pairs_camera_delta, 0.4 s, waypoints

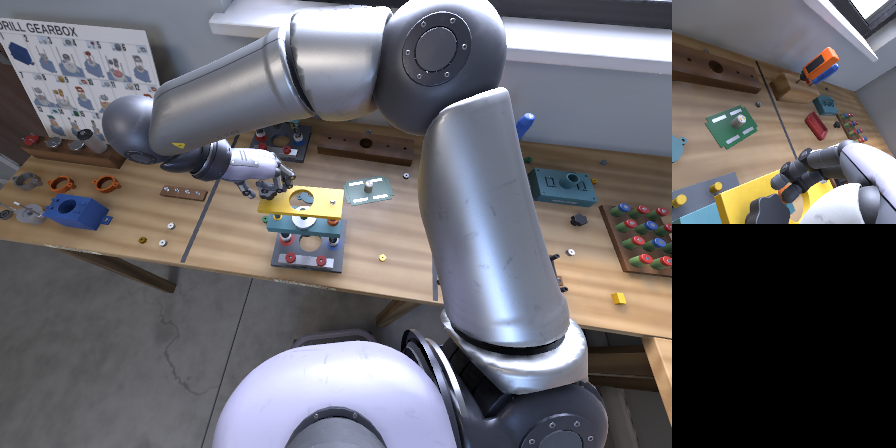R -121 -62 463, 0 45 89, 94 -31 16, 43, tips 12 11 104, 20 67 105, 5 67 105, -8 34 55. Base. Head -6 63. Camera 615, 0 -45 -89

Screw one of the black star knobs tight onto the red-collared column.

position x=+0 y=+0 z=-1 rotation rx=-0.2 ry=-29.1 rz=-57.3 grip=+1 thumb thumb_x=+0 thumb_y=+0 thumb_z=+0 index index_x=+0 index_y=+0 index_z=+0 middle middle_x=+0 middle_y=+0 middle_z=+0 ring ring_x=+0 ring_y=+0 ring_z=+0 | base forward=+0 left=+0 turn_left=+0.0 | head pan=+0.1 tilt=-0.2
